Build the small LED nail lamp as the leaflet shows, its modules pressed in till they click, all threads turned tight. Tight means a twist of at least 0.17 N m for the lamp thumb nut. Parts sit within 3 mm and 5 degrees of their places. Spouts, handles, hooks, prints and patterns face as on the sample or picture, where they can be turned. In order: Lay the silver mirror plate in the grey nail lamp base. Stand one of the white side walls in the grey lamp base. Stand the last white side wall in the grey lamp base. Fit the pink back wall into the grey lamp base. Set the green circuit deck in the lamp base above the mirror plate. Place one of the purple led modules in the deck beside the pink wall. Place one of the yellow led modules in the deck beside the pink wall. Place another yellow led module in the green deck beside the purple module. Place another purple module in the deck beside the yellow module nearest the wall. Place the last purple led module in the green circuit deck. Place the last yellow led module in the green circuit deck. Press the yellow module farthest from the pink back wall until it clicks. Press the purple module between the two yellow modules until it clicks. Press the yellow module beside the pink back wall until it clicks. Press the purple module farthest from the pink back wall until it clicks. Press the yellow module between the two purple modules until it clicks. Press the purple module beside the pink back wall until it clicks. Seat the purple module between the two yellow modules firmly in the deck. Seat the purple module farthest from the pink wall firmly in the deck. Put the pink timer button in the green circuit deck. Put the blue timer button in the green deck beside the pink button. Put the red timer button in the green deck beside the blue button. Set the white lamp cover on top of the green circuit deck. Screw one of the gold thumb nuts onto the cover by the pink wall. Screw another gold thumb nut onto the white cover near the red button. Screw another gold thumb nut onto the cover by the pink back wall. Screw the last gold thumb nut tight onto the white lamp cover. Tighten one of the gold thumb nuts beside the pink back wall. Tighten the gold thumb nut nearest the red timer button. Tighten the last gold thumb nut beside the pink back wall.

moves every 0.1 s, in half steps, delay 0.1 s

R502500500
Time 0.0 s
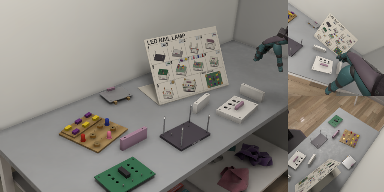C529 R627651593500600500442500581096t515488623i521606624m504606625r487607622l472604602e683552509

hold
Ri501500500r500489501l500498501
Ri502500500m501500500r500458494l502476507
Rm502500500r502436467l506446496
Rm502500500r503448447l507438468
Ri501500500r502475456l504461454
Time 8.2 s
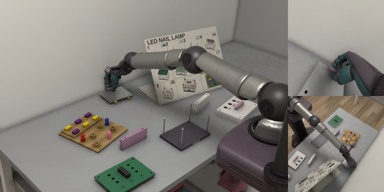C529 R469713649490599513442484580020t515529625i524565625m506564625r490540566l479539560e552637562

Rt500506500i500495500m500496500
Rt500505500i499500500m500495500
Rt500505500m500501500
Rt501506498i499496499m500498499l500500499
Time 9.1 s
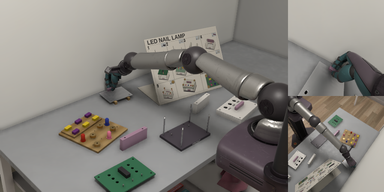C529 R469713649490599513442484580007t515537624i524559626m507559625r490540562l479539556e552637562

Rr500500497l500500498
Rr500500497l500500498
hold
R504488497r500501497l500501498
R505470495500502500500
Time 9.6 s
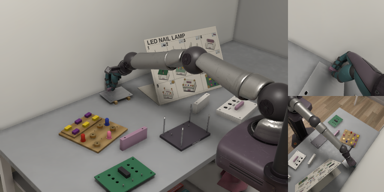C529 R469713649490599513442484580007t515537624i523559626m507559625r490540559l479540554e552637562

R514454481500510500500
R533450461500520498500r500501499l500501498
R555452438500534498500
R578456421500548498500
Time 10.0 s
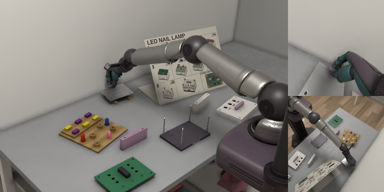C529 R471707645491599513446484583007t515537624i523558626m507559625r490541557l478541551e551626561

R594458410500560500500i499492497r499501499
R603456406500566500500
R605456405500570500500
R603456406500572500500
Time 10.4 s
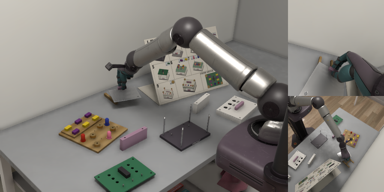C529 R485701631496599514474485595007t515537624i524558626m507559625r490542556l478542551e540604542

R599462406500574500500e468452382
R593466406500574498500e480460400
R589468406498572498500e489466416
R587470407498572498500e496470427
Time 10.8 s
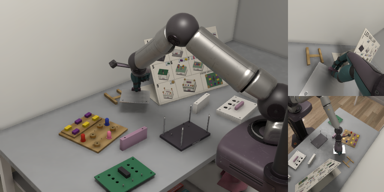C529 R501695616501599515514485598007t515537624i524558626m507559625r489542556l478542551e533595521

R586474409498572498500
R582474412498572498500
R579476415498572498500
R577476417498572498500
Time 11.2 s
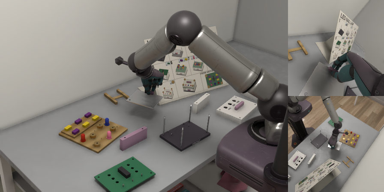C529 R513691604505599514547486587007t515537624i524558626m507559625r489542556l478542551e533590510

R576478419496572501500
R572478422496572501500
R570480425496572501500
R569480427498570500500
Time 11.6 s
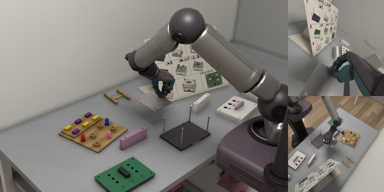C529 R527687589509599509580487558007t515537624i524558626m507559625r489542556l478542551e534586504

R567482429498570500500
R563484430496572501500
R560484435496572501500
R559486437496572501500
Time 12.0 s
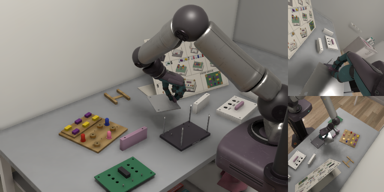C529 R537684578511599505597488523007t515537624i524558626m507559625r489542556l478542551e536583503

R557486439496572501500
R556488442498572500500e514486520
R554490446498570500500
R551492449498570500500
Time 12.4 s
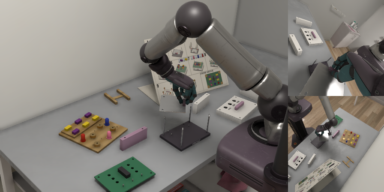C529 R545682569512599500599489488007t515537624i524558626m507559625r489542556l478542551e538581504

R549498451498570502500
R546502456500570502500
R541510461500568502500
R534518469500562502500
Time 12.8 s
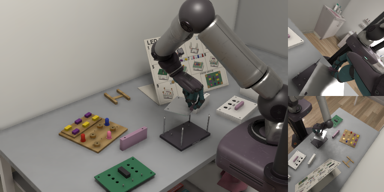C529 R554682560510599496584489447007t515537624i524558626m507559625r489542556l478542551e541579507

R525528474498550500500
R519536484498534500500
R512534489500520500500
hold
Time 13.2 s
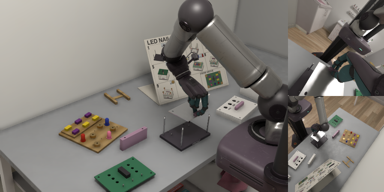C529 R557687556508599493567489427007t515537624i524558626m507559625r489542556l478542551e541581512

R504510497500504502500
hold
hold
hold
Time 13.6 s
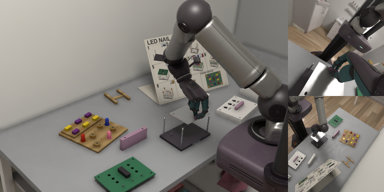C529 R558689556507599493565490425007t515537624i524558626m507559625r489542556l478542551e540582513

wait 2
R502518502
R502538502502502498500
R502564500
R502580500502502498500
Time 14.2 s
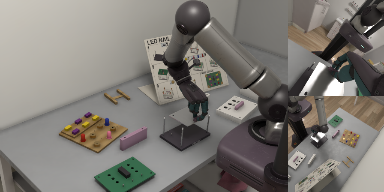C529 R558691556507599493565490425007t515537624i524558626m507559625r489542556l478542551e539584514

R502582500502502498500
R502574500
R502556500502502500500
R502540500
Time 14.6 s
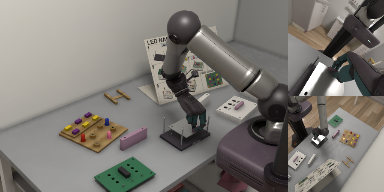C529 R558704556509599493564489424007t515537624i524558626m507559625r489542556l478542551e534592518

R502526500
R502516500
hold
hold
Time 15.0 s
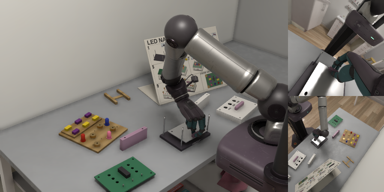C529 R558709556509599494564489424007t515537624i524558626m507559625r489542556l478542551e532596520

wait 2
R502502500502500502500
R502506500505500503500
R502508500
R504510499
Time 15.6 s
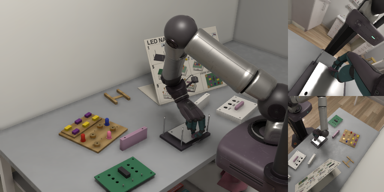C529 R558710556509599495564490424007t515537624i524558626m507559625r489542556l478542551e532596520

R504510499
R504512499
R502512500
R502512500
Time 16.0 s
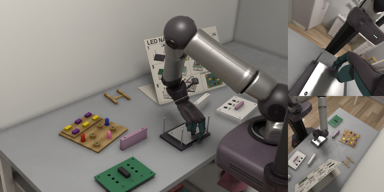C529 R558712556508600496564492423007t515537624i524558626m507559625r489542556l478542551e532597520

hold
hold
hold
hold
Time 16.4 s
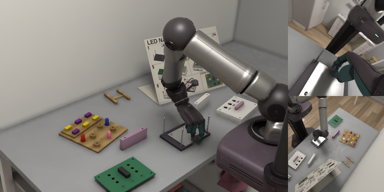C529 R558714556508600496564492423007t515537624i524558626m507559625r489542556l478542551e531598520

Rt501509498i500496499m499496499
Rt500501500i500499500m500499500
Rt500498500i500502500m500502500
Rt500497500i499504500m500504500
hold
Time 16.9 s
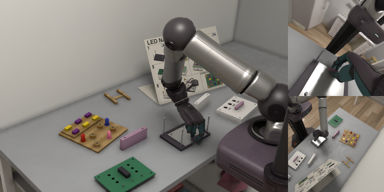C529 R558714556508600496564492423010t514534625i524559626m507560625r489542556l478542551e531598520

Ri500502500m500501500
Rt500498500m500499500r500498502l500499501
Rr500498506l501498505
Rl500499504
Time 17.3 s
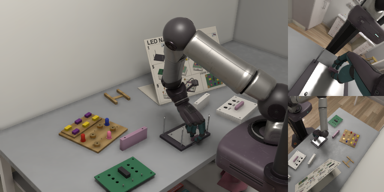C529 R558714556508600496564492423015t514532625i524562626m506562625r490541557l478541551e531598520

Rt501500500l501499506
Rr500500502
Rr500500502l501499504
Rl500500502
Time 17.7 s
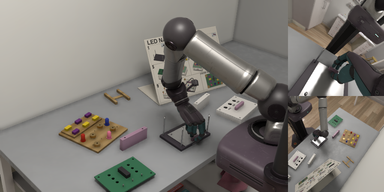C529 R558714556508600496564492423015t515531625i524562626m506561625r490540562l478539557e531598520

Rr500500502
R502496502t500496499i500505499m500505500r500500502
R502476502t500493499i500507499m500508500
R505450503500498500500i500507500
R515418513498492502500r500500501
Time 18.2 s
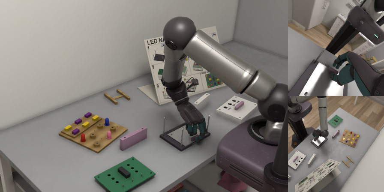C529 R558712556508600496564492423025t515527624i524567625m506567625r490540565l478539559e532598520

R526398525498486502500
R544392548497476505500
R559400568497468505500
R572416585495458505500
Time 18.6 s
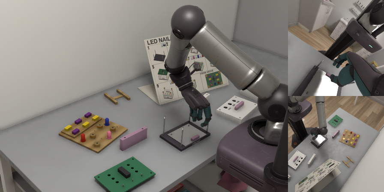C529 R562696561506600496571492430030t515525624i524570625m506569625r490540566l478539559e537588517

R581434596495454507500
R588450603493450507500
R591462608493448506500
R594474610493446506500
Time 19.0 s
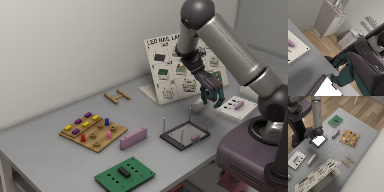C529 R574686576504600494586494450030t515525624i524570625m506569625r490540566l478539559e543582521

R594482612493444506500
R594490612493444506500
R594496612493444504500
R594502612493444504500
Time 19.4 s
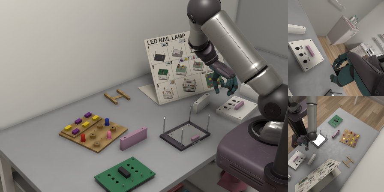C529 R589683594503599490598495478030t515525624i524570625m506569625r490540566l478539559e549581530

R592506612493444504500
R592510612492444502500
R592514612492444502500
R592518612492444500500
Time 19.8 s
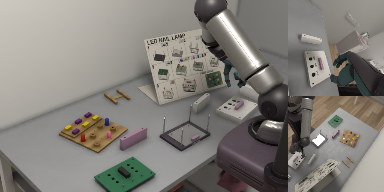C529 R604684612505599486600497509030t515525624i524570625m506569625r490540566l478539559e555583541

R592522612492444500500
R590528610492446500500
R587534609492446500500
R586542605492446500500
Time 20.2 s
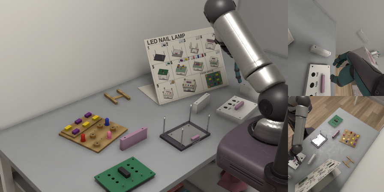C529 R619687630510598482592498539030t515525624i524570625m506569625r490540566l478539559e565588553

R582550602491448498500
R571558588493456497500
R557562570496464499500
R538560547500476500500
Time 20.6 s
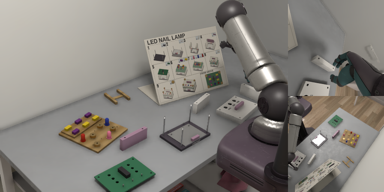C529 R632695645516597480578500562030t515525624i524570625m506569625r490540566l478539559e577596564

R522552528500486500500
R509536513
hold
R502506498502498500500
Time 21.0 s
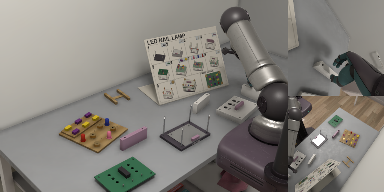C529 R636703650518596481573500569030t515525624i524570625m506569625r490540566l478539559e583603570

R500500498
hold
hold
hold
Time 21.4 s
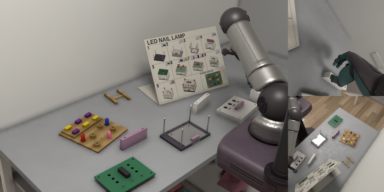C529 R636703651518597482572500569030t515525624i524570625m506569625r490540566l478539559e582603570

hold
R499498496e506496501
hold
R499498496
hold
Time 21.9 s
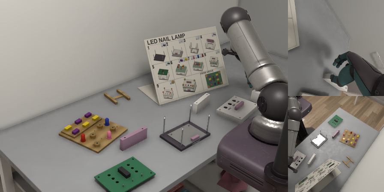C529 R636703650518597481572500569030t515525624i524570625m506569625r490540566l478539559e583603570

hold
hold
R507496482
R518492468
R531490449
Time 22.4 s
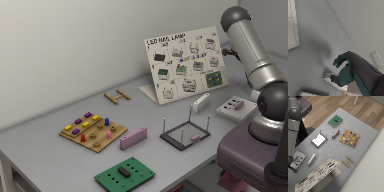C529 R636703649518597481572500569030t515525624i524570625m506569625r490540566l478539559e583602570

R538490437
R540492435500502500500
R537496440
R529502453
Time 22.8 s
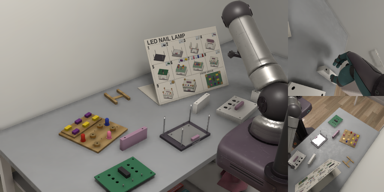C529 R642702640518597482572500569030t515525624i524570625m506569625r490540566l478539559e583597567

R520510465
R513508481
hold
hold
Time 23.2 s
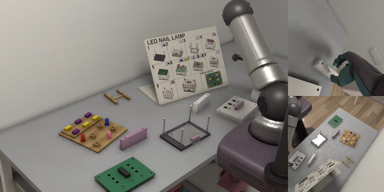C529 R645703635518597481573500569030t515525624i524570625m506569625r490540566l478539559e583595566

hold
hold
R500516498
R500534498
R500542498
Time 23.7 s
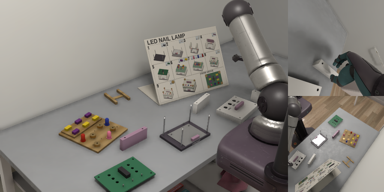C529 R645704635518597481573500569030t515525624i524570625m506569625r490540566l478539559e583596566

R502538498
R502522498
R502512498
hold
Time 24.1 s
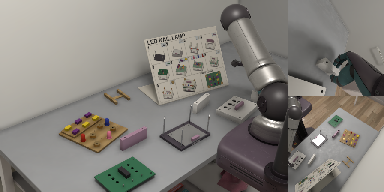C529 R645710635518597481573500569030t515525624i524570625m506569625r490540566l478539559e582600568

Rt500504500i500495500m500495500
hold
Ri500495500m500495500
Rt500503500i500495500m500495500
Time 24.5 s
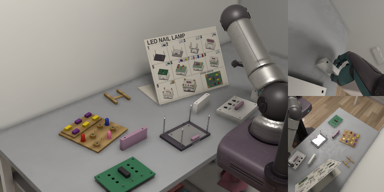C529 R645711635518597481573500569022t515528624i524565625m506565625r490540566l478539559e582601568

Rt500503500i500495500m500495500
Ri500494500m500495500
Rt500499500i500499500m500499500
Rt501508498i499497498m500497498r500500499
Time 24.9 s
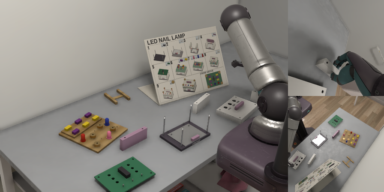C529 R645711635518597481573500569017t515528624i524561626m506561626r490540566l478539559e582601568

Rt501516495i499494497m499494496r500500497l501500497
Rt502521494i498491497m499492496
Rt502519494r500500497
Rm500491497r500500497l501501498
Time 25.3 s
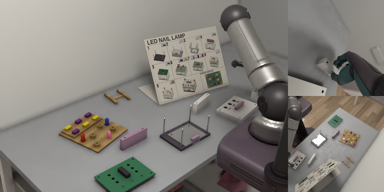C529 R645711635518597481573500569015t515531624i524561625m506561625r490540563l479539557e582601568

Ri499490496l501501498
Rr500500497l500501498
Rt501518494i499490497r500501497l500500498
hold
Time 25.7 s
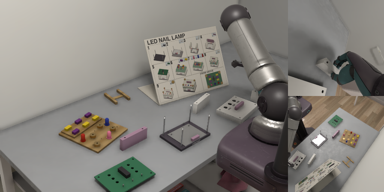C529 R645711635518597481573500569015t515531624i524560625m506561625r490540561l479540555e582601568

Ri498491497r500501497l500501498
R499486496
R497466495
R483444485t502518494r500501499l500501499
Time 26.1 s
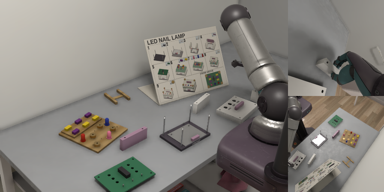C529 R645710635518597481573500569015t515531624i524560625m506561625r490541557l478541552e582600568

R461430469
R435426452
R416424435r500501499
R403428424
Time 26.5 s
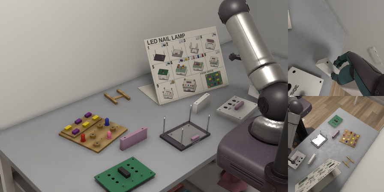C529 R639699630518597482573499569015t515531624i524560625m506561625r490542557l478542551e578592563

R394432417
R391438414498502500500e439436400
R389444414e446442397
R386450413e452446395
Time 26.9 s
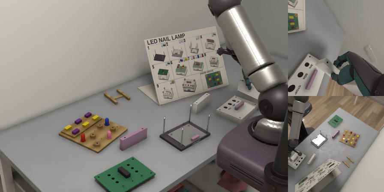C529 R624690619518597482573499569015t515531624i524560625m506561625r490542556l478542551e567581548

R386454413
R384458411
R384464409500502500500
R384468409
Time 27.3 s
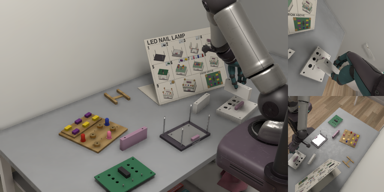C529 R603681604518597481573500568015t515531624i524560625m506561625r490542556l478542551e559573531

R384472409
R384476409
R382482410
R382486410
